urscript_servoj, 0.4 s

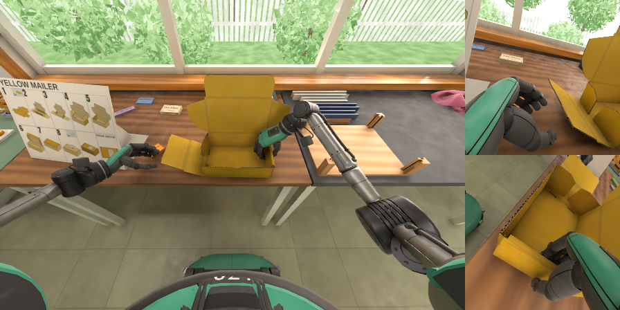R joints 39 25 -27 84 63 -91 -62, 505 -142 811, -1 -11 -99, 3 99 -11, 20, tips 15 30 125, 21 64 126, 4 66 125, -12 66 122, -28 68 109. L joints -11 71 -12 102 160 -21 -44, 469 283 846, 18 -81 -55, -98 -11 -17, 42, tips 15 -18 125, 21 -75 126, 4 -75 126, -13 -76 122, -27 -78 109. Torso joints 254. Base. Head 0 45. Camera 129 0 1300, 62 0 -79, -1 -100 0
servoj([0.6883, 0.4337, -0.4724, 1.4694, 1.1029, -1.5841, -1.0850]) # right
rq_move(202) # right
set_thumb([0.015, 0.030, 0.125]) # right
set_index([0.021, 0.064, 0.126]) # right
set_middle([0.004, 0.066, 0.125]) # right
set_ring([-0.012, 0.066, 0.122]) # right
set_little([-0.028, 0.068, 0.109]) # right
servoj([-0.1869, 1.2391, -0.2041, 1.7738, 2.7990, -0.3663, -0.7758]) # left
rq_move(144) # left
set_thumb([0.015, -0.018, 0.125]) # left
set_index([0.021, -0.075, 0.126]) # left
set_middle([0.004, -0.075, 0.126]) # left
set_ring([-0.013, -0.076, 0.122]) # left
set_little([-0.027, -0.078, 0.109]) # left
set_torso([0.254])
set_base([0.000, 0.000, 0.0000])
set_head([-0.0067, 0.7932])

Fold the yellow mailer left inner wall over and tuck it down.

servoj([0.6850, 0.4406, -0.4677, 1.4750, 1.1076, -1.5877, -1.0864]) # right
rq_move(241) # right
set_thumb([0.016, 0.043, 0.122]) # right
set_index([0.021, 0.055, 0.124]) # right
set_middle([0.004, 0.061, 0.125]) # right
set_ring([-0.012, 0.060, 0.122]) # right
set_little([-0.028, 0.062, 0.109]) # right
servoj([-0.0908, 1.0594, -0.2417, 1.7793, 2.4563, -0.4022, -0.6624]) # left
rq_move(143) # left
set_middle([0.004, -0.075, 0.125]) # left
set_little([-0.028, -0.077, 0.110]) # left
set_base([0.000, 0.000, 0.0002])
